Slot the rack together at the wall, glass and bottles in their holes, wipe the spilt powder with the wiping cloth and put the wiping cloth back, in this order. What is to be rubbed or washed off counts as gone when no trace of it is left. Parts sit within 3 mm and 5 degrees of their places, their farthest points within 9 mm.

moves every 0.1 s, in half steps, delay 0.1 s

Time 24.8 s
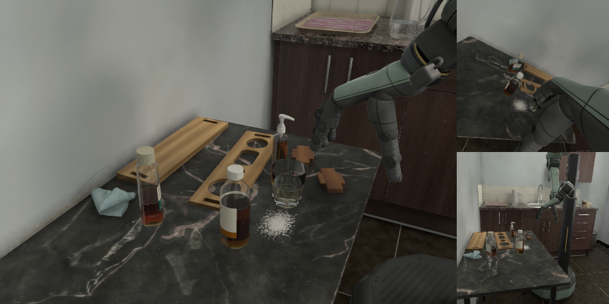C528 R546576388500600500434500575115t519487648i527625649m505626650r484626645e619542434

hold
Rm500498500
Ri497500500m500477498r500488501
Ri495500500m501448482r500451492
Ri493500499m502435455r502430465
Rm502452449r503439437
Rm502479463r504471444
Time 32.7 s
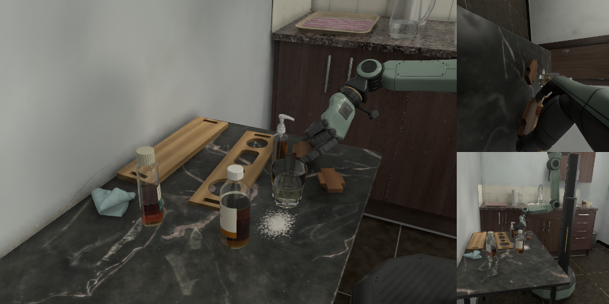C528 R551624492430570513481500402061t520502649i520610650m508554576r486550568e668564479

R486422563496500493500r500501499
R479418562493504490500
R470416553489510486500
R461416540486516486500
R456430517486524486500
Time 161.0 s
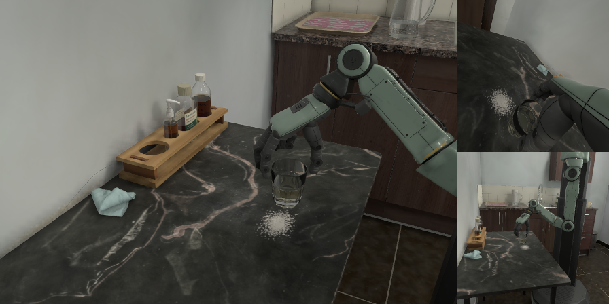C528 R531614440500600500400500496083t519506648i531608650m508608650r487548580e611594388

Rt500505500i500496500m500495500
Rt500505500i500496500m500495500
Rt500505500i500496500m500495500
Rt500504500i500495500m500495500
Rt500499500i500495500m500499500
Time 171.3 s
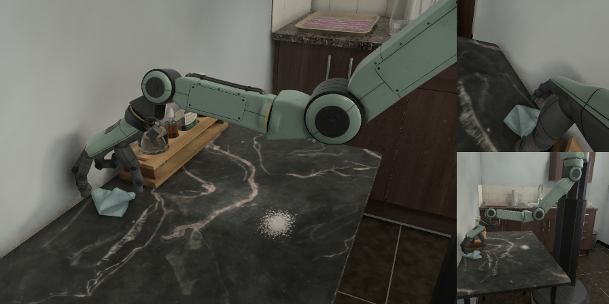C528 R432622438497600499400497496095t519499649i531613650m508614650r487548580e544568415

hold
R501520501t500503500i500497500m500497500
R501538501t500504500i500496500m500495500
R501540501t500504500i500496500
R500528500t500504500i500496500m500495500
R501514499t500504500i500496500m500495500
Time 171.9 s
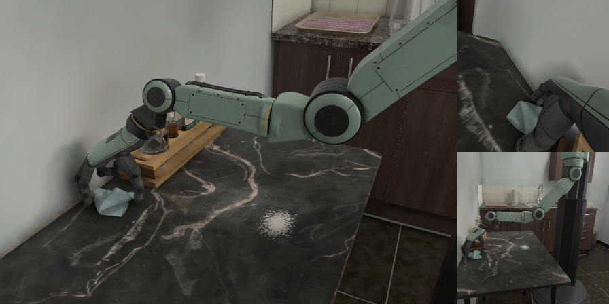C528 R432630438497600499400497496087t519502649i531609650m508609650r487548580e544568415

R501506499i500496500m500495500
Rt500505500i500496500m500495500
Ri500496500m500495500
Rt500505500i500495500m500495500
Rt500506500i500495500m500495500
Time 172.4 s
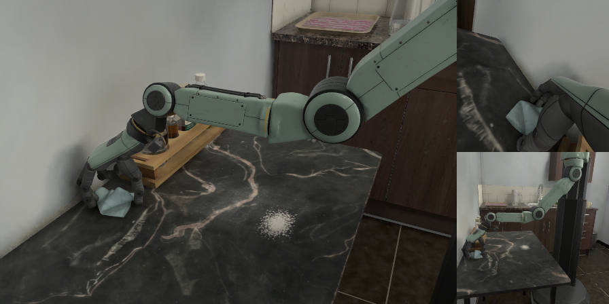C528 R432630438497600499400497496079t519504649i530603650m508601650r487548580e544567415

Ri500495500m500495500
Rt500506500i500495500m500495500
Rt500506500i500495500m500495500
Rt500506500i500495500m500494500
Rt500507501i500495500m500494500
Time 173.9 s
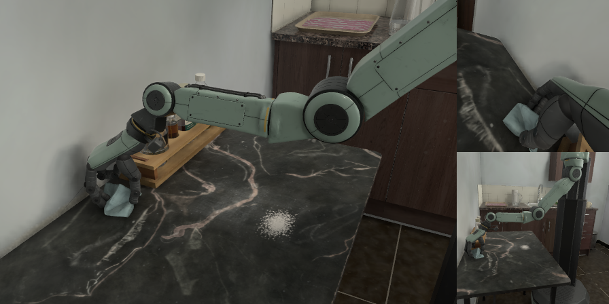C528 R432630438497600499400497496043t519515649i530580650m508575650r487548580e544567415

Rt500508500i500494500m500494500
Rt500508500i500494500m500494500
Rt500508500i500494500m500494500
Rt500509500i500494500m500494500
Rt500509499i500494499m500494499
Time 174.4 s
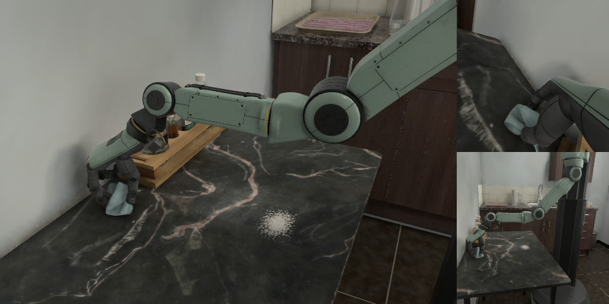C528 R432629438497600499400497496027t519522649i530570650m508566651r487548580e544567415

Rt500510499i500494499m500494499
Rt500509500i500494500m500494500
Rt500507500m500496500
Rt500507500i500495500
Rt500509499i500495499
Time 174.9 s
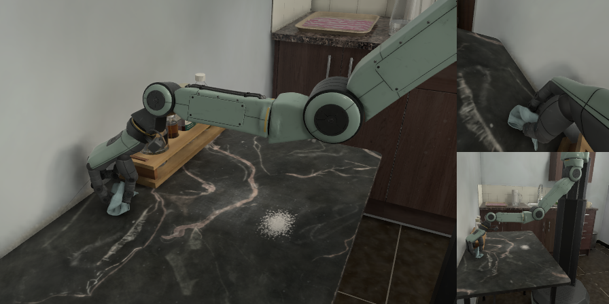C528 R432629438497600499400497496009t519532649i531562650m508558650r487548580e544567415

Rt500509499
Rt500509500
Rt500508500
Rt501505499m500498499
Rt501513496i498495498m499494497r500500498
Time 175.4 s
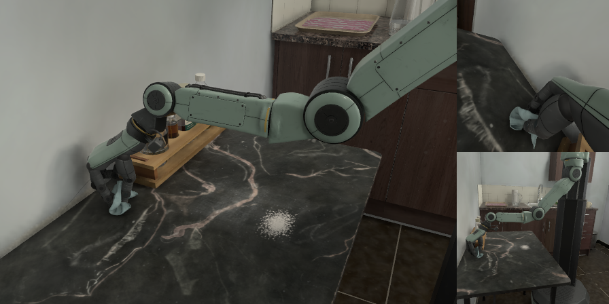C528 R432629438497600499400497496003t519537650i531559650m508560651r487548580e544568415

Rt502520494i497491497m499491495r500500496
R501506499t502524492i497490496m499489494
R501500499r500500496
R506484497500498500500r500500497
R514464495500496500500r500500497
R543458490500486500500r500501497
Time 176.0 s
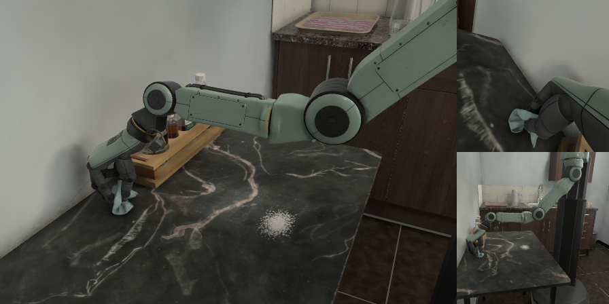C528 R433627438497600499400497495001t519539649i531557649m510559651r487549574e546569414

R574466482500478497500r500501497
R591476477499474496500r500501497
R600482474497472494500r500501497
R603486471497474494500r500501497
R604486470497476494500
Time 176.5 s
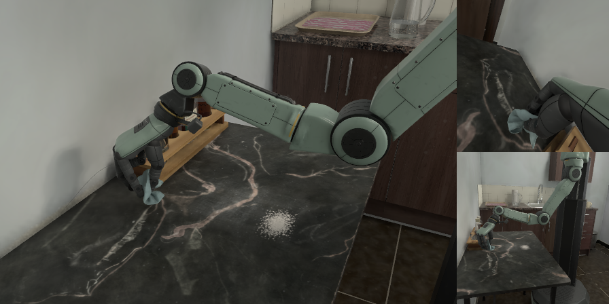C528 R455619432499600499403498474001t520539649i531558649m510559651r487550569e563581411

R604486467499480496500r500502498
R603486466499482496500
R603490463499484496500
R603494463497486497500
R603500463499488499500
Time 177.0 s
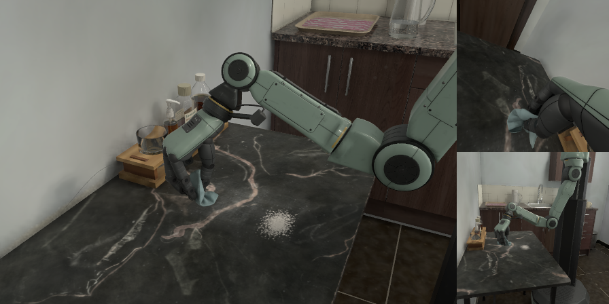C528 R483615423500600499409500459001t520539649i531558649m510559651r487552567e582590404

R603508466499488499500
R600518468501490499500
R594524471501490499500
R576522478501490499500
R553518486500492497500
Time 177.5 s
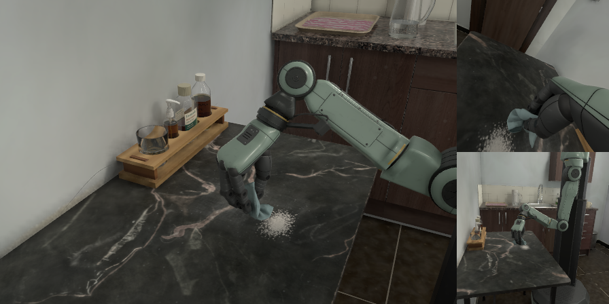C528 R511619414499600500414499449001t520539649i531558649m510559651r487552567e604594394

R528512492499494499500
hold
hold
R500500500500500497500
hold
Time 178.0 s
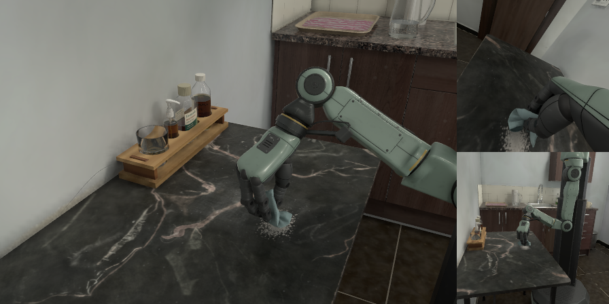C528 R515621413500600499415499447001t520539649i531558649m510559651r487552567e607594392

hold
R502524496
R507546490
R527548485
R547536488
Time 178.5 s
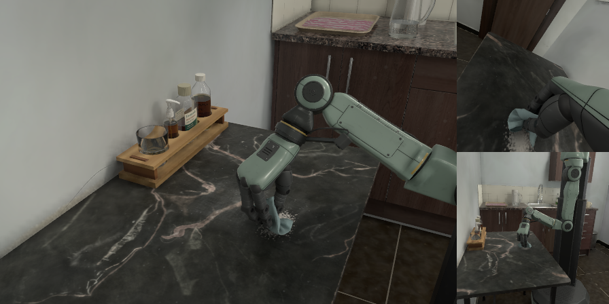C528 R517628411501600499415500447001t520539649i531558649m510559651r487552567e611594390

R555518517
R554508548500500500500
R545508570
R532508577
R507508574
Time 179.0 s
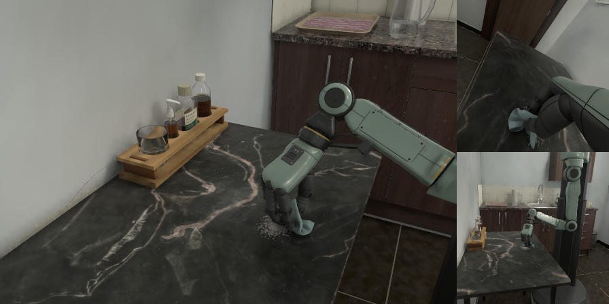C528 R529630421499600499415499447000t520539649i531558650m510559650r487552567e613594387

R479510562
R454510522
R443508475
R445508442t501523493
R458508427
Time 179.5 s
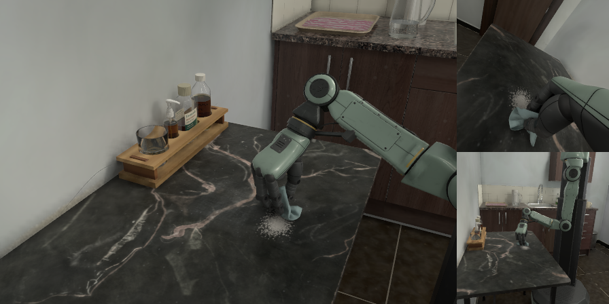C528 R520630426500600500415500447001t520539649i531558649m510559650r487552567e606594393

R479508420
R500508425
R531508460
R558508500
R561508538
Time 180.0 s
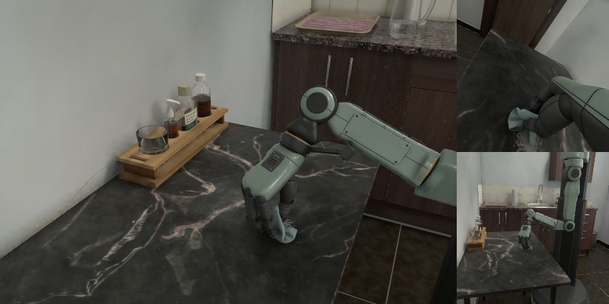C528 R522630412500600500415500447001t520539649i531558650m510559650r487552567e615594387

R549508563
R535510577
R519510578
R483510558
R450510529
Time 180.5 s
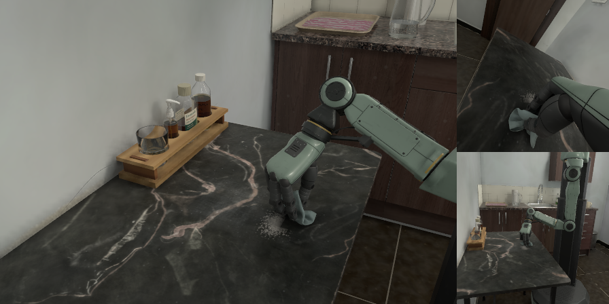C528 R530630428499600499415499447001t520539649i531558650m510559650r487552567e609594390

R440508486
R445508448
R457508425
R471508420
R502508429
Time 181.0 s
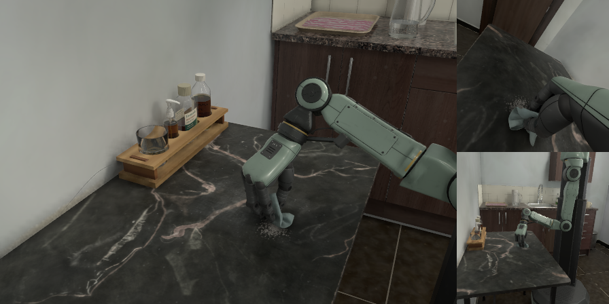C528 R516630419501600500415501447001t520539649i531558650m510559650r487552567e608594392

R532508447
R553508489
R557508534
R552508563
R539508576
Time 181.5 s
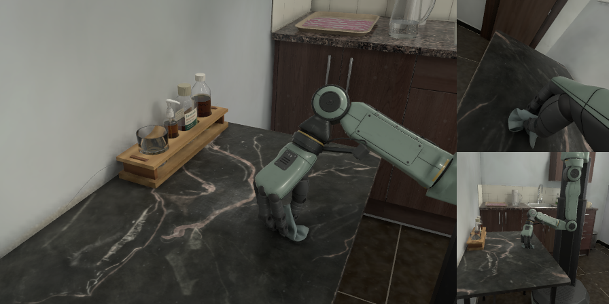C528 R526630416499600500415499447001t520539649i531558650m510559650r487552567e615594386

R514510578
R488506569
R464490535
R443468499
R431450483
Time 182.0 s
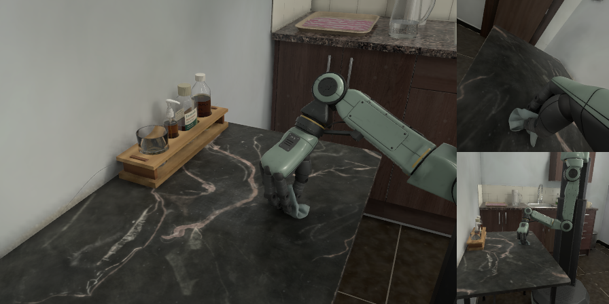C528 R523627430500600499415500447001t520539649i531558650m510559650r487552567e606594394

R428442480
R425444483
R427450487
R439460491
R458470493
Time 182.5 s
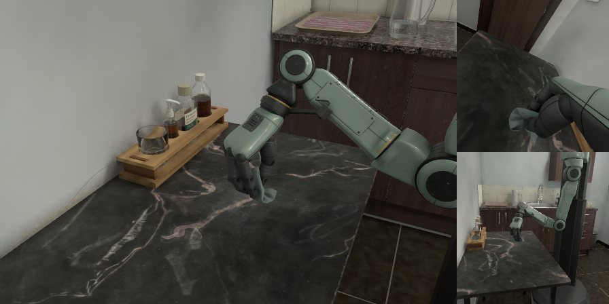C528 R505614426501600500415500447001t520539649i531558650m510559650r487552567e591592403

R479484495
hold
hold
hold
hold
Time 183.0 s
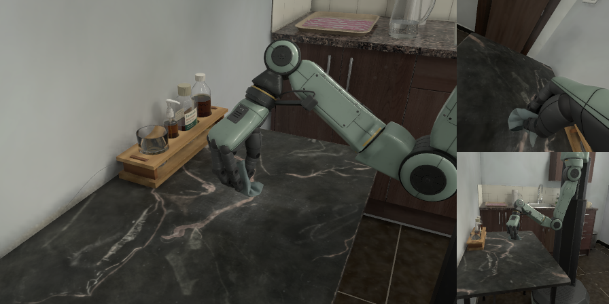C528 R501611425500600500415500447001t520539649i531558650m510559650r487552567e589591404

R479502504500502500500
R456504506501504501500
R432506510501508501500
R415510512501514501500
R408514513503520500500
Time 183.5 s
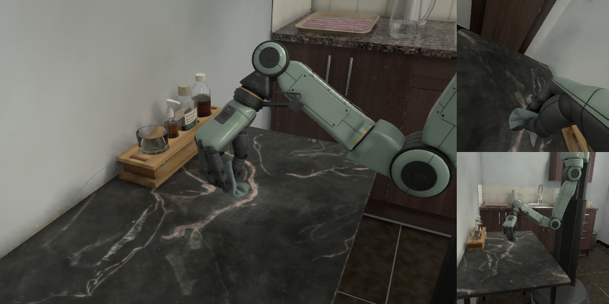C528 R489612427500600500413500451001t520539649i531558650m510559651r487552567e580589407

R406516515503522500500
R405516516501524501500
R403516518500526503500
R403514518498526504500
R403512520498524504500
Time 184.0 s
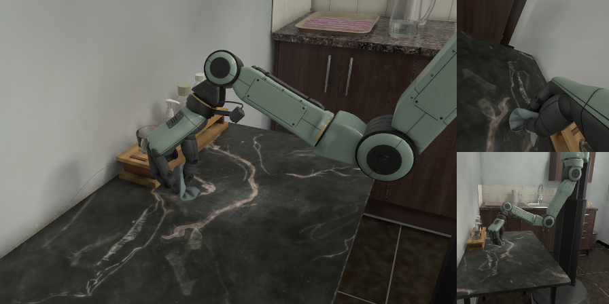C528 R463616431501600500404501471001t520539649i531558650m510559651r487552567e564582411

R403508518500522506500
R403504518500522506500
R406506518501522504500
R413512516501520504500
R442526511500512506500
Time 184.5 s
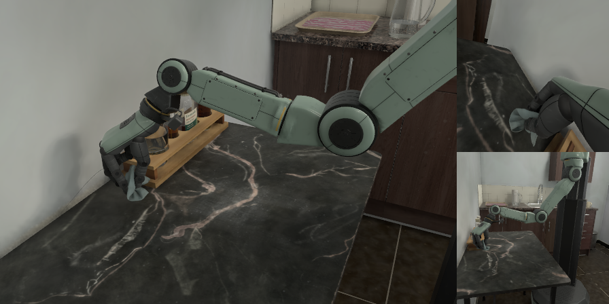C528 R437619436499600499400499491001t519539649i531558649m510559651r487552567e546569415

R470540506501508504500
R491544503
R500536500
R503522500
hold
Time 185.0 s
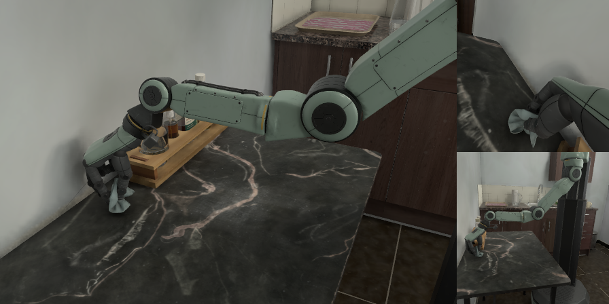C528 R431628437498600499400497496000t519539649i531558649m510559651r487552567e543567415

hold
R500500500
Rt502522493i497492497m497490495
Rt501508497i500505501m499504499r500498503
Rt500482501i503533504m501531502r500498506
Rt500464500i502548501m500546500r500497510
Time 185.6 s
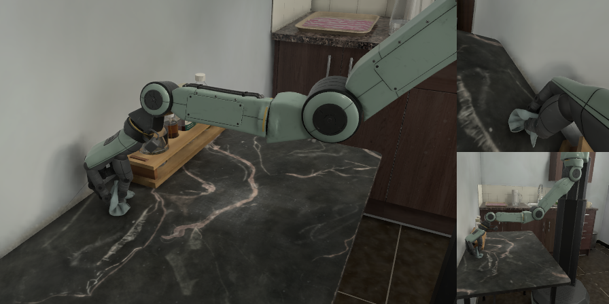C528 R431629437497600499400497497007t519539649i531563651m509567651r487550570e543567415

Rt500461500i500548499m499538500r500500508
Rt500476499i498527496m498523498r500499506
Ri498511497m499511498r500499504
hold
Rm500503499
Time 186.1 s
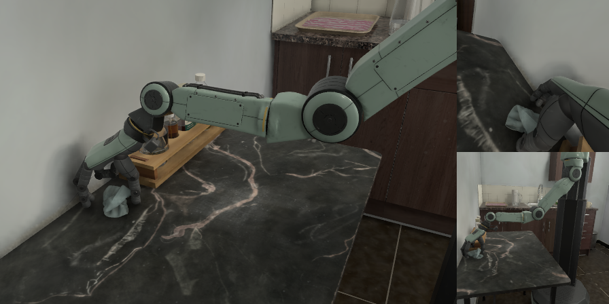C528 R431629437497600499400497497089t519501649i531610650m508609650r487548579e543567415

hold
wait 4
R500496500
R500480500
R503464500
R510452496
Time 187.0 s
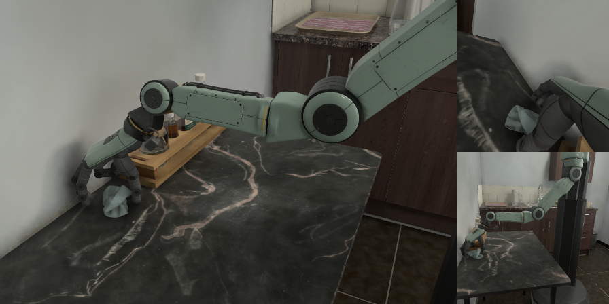C528 R431625437497600499400497497090t519501649i530610650m508611650r487548580e544567415

R521448491
R540452481
R559460472
R566460465
R570456461
